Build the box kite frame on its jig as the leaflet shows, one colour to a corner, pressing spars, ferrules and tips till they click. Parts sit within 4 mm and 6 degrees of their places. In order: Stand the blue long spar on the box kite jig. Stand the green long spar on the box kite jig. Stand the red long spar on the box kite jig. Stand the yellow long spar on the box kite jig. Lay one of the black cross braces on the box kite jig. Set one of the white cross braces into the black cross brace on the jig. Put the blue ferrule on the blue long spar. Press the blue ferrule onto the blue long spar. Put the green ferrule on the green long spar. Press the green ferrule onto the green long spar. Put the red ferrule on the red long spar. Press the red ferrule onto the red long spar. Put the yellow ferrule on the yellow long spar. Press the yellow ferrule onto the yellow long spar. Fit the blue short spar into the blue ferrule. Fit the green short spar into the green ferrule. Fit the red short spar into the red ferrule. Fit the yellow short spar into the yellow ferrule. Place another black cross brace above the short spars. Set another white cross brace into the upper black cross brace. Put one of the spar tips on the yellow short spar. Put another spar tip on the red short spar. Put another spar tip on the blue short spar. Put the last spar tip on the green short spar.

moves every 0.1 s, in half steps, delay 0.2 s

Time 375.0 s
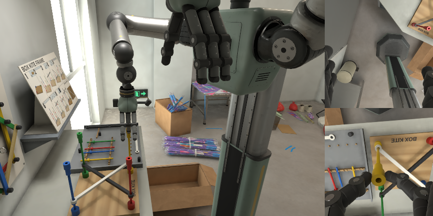C522 R467604445499600498516498401018t500481645i523586642m500517646r477580644e449501510 L512516343501600500453500588126t500576645i523426647m500426647r477426647e588440339

R502502500t500499500m500501500
Rt500497500i500500501m500504500r500503499
R502496502t500494500i500509495m500507500r500510495
R502476502t500495500i500510494r500513492
R504458497i500512491r500513491
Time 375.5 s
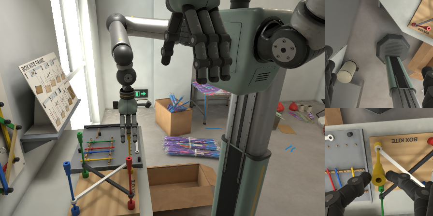C522 R467604445499600498516498401023t500478645i523585643m500519646r477581643e449501510 L512516343501600500453500588126t500576645i523426647m500426647r477426647e588440339

R506468477i500508494m500501500r500512492
R507488462i500508493r500510493
R505504471i500506495r500506495
R502516489e498504480
R502520502r500503497
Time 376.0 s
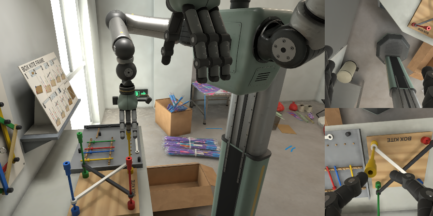C522 R467599439499600498516498401032t500474645i523599633m500524647r477600631e449499504 L512516343501600500453500588126t500576645i523426647m500426647r477426647e588440339

R503518504i500502498r500504496
R503522504r500504496
R501524504i500501499r500504496
Rt500497502i500503497r500504496
R500514502t500496503i500503497r500504496
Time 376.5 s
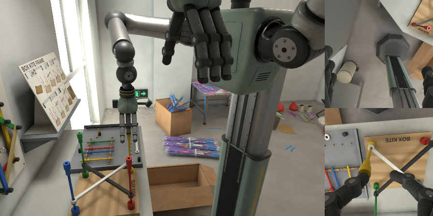C522 R468601439498600499516499401029t500477643i523600631m500524647r477599633e449499502 L512516344501600500453500588126t500576645i523426647m500426647r477426647e588440339

R500496502
R502480502t500495503i500503497
R502480502t500497502r500504496
R505488503t500501500
Rt500502499
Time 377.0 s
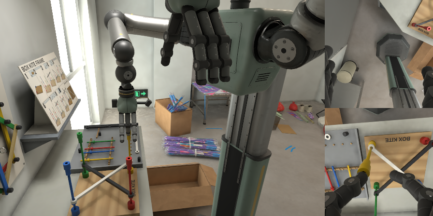C522 R467599439499600499516499401033t500473646i523600631m500524647r477598633e449498504 L511517343501600500453500588126t500576645i523426647m500426647r477426647e588440339

Rr500504496
R500498500m500501500r500502498
Rt500493502i500499500m500507502r500499501
Rt500477505i500491507m500523504r500493505
Rt500461503i500484511m500537503r500484510
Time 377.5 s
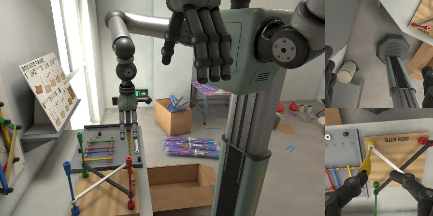C522 R467598439499600498516498401035t500473645i523599632m500526647r477597634e449498504 L512516343501600500453500588126t500576645i523426647m500426647r477426647e588440339

Rt500461499i500480511m500537499r500483510
Rt500469495i500486506m500526496r500484507
Rm500515496
Ri500499499
Ri500500499
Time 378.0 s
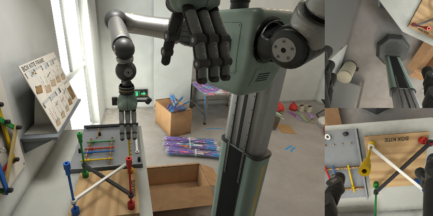C522 R467598439499600498516498401121t500430647i523574648m500569648r477576646e449497504 L512516343501600500453500588126t500576645i523426647m500426647r477426647e588440339

R502496502t500500499i500498500m500499499r500498500
R502482502498502498500t500504499i500494500m500495500r500494500
R500466502495508495500t500507500i500492500m500492500r500492500
R492468510486528490500t500509500i500491500m500491500r500490500
R483478517477546486500t500510500i500490500m500490500r500490500
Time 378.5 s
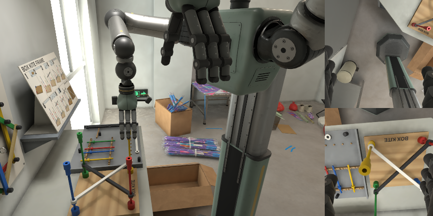C522 R467594439501600496513496401120t500430645i523568647m500568647r477568647e449496507 L512516343501600500453500588126t500576645i523426647m500426647r477426647e588440339

R474492525473554485500t500508500i500490500m500490500r500490500e528524609
R470506528476556488500t500507500i500489500m500490500r500490500e530528602
R467516530479560494500t500506499i500489499m500489499r500489500e535536591
R467522530479560498500t500507499i500489500m500489500r500489500e538534578
R466526528480560500500t500507499i500489500m500489500r500488500
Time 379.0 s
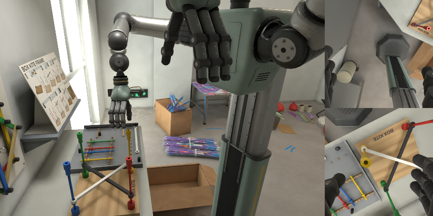C522 R460593445503596473462476411092t500442646i523552647m500552647r477552647e457503534 L512516344501600500453500588126t500576645i523426647m500426647r477426647e588440339

R466528528482560501500t500508500i500489500m500489500r500488500
R467534530482562503500t500509500i500489500m500489500r500488500
R465534531483562505500t500510500i500489500m500489500r500489500
R463536531485560507500t500510500i500489500m500488500r500489500
R463538531487560508500t500510500i500488500m500488500r500489500
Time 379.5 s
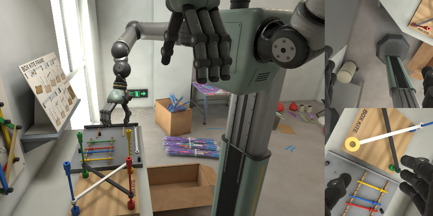C522 R450601451485590460424464447068t500451645i523537647m500537647r477536647e467511551 L512516344501600500453500588126t500576645i523426647m500426647r477426647e588440339

R465540531490562510500t500510500i500488500m500488500r500488500e505520503
R464540529490562510500t500511500i500488500m500488500r500488500e494516489
R464540527490562512500t500512500i500493500m500495500r500495500
R466538526494558511500t500512500i500495500m500495500r500495500
R477528518496544509500t500512500i500496500m500496500r500496500
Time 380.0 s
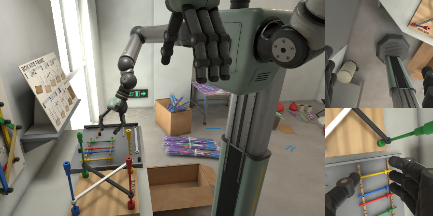C522 R437613461453583470412453508034t500467645i523519647m500519647r477518647e468517552 L512516344501600500453500588126t500576645i523426647m500426647r477426647e588440339

R488514510497526507500t500512500
R493510507499518504500t500503499i500497499m500498499
R491510508501518504500t500506498i500496499m500496499r500496499
R491510508501518504500t500503500i500499500m500499500r500500499e491524485
R493512505498518502500t500502500r500499500e509546496
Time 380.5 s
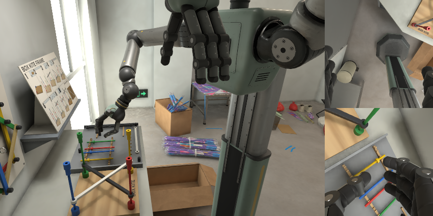C522 R432618465442580482420450533018t500479645i523514646m500515646r477514647e464521546 L512516344501600500453500588126t500576645i523426647m500426647r477426647e588440339

R493514505498518502500t500499500i500501500r500502500e521564506
R493512507500518502500t500502500i500501500m500501500e528572507
R494510509500518502500t500503499i500499499m500499499r500499499e532572507
R492510510500518502500t500508498i500496499m500496499r500496499e533570504
R492512510500518502500t500512496i500494498m500494498r500494498e532566498
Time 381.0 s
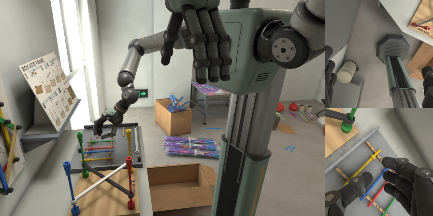C522 R429622466439579492428448546014t500482644i523514646m500514646r477514646e470538547 L512516344501600500453500588126t500576645i523426647m500426647r477426647e588440339

R491512508500518502500t500498501i500502501m500502501r500502501e530564495
R491510508501518504500t500496502e527556491
R491510508501520504500e527556489
R486518513500528502500e542576474
R479530520500542500500e555600458
